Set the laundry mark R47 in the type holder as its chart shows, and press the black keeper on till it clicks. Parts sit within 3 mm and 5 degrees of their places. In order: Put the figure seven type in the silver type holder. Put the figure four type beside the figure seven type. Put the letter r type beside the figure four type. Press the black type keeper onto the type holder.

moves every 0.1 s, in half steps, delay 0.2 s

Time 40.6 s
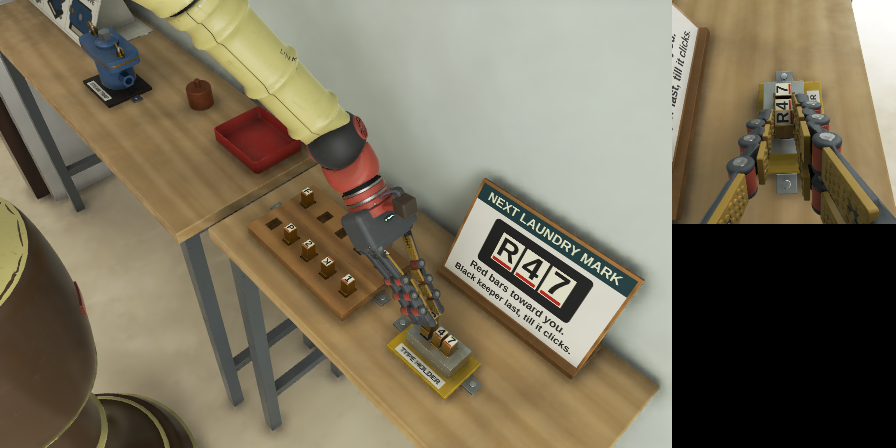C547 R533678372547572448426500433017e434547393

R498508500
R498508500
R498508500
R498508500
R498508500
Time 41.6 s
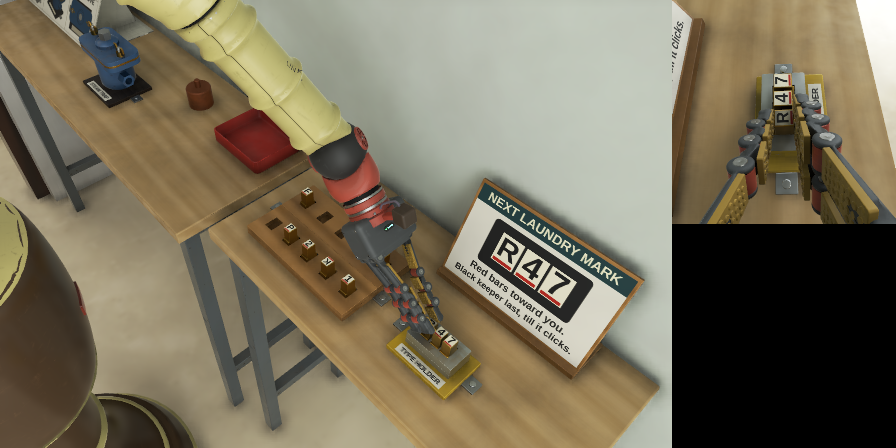C547 R533683372547572448426499433017e436551394

hold
R498498500500500500511
R498496500
hold
R496494501
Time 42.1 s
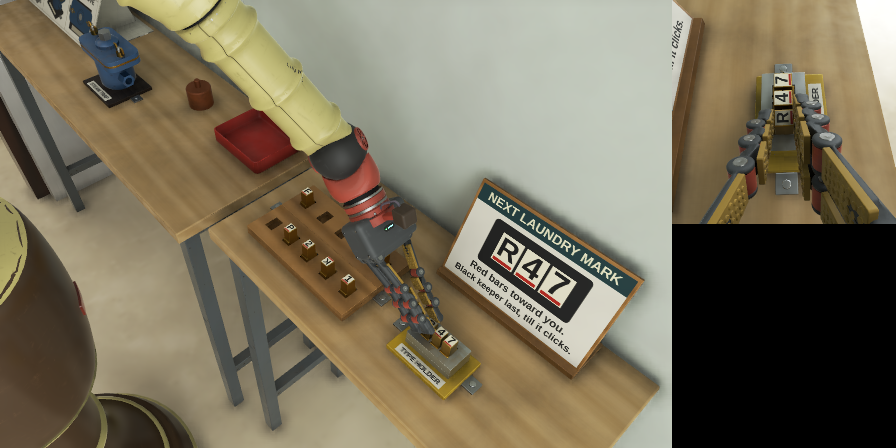C547 R533683372546571448426499433017e436551394

hold
hold
hold
hold
hold
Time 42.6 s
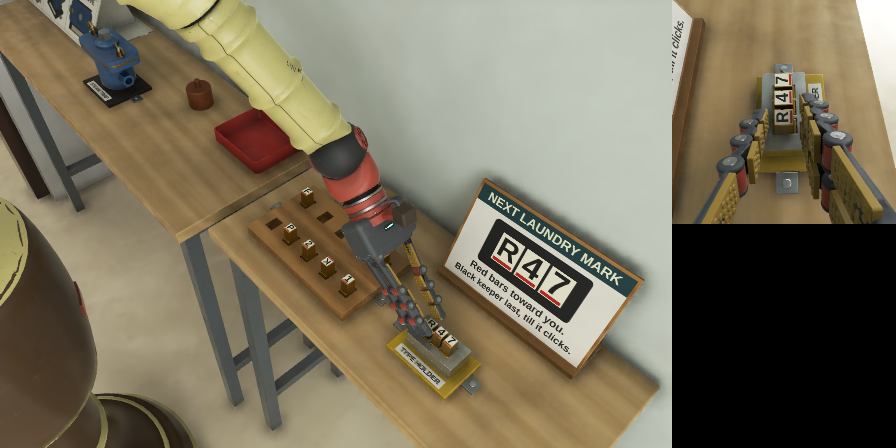C547 R533683372547572448426499433028e436551394

hold
hold
hold
R496496499
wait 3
R495468505
R490440513502500502532
R479424543507500507500
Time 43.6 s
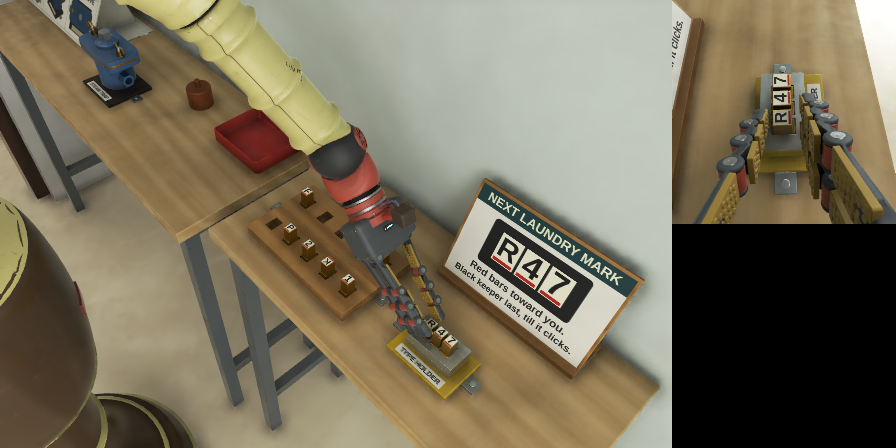C547 R532683372546572448426499433028e436550394

R469438573514498514500
R465460599519496522500
R462482610523496525500
R465494616526494529500
R466498613528494531500
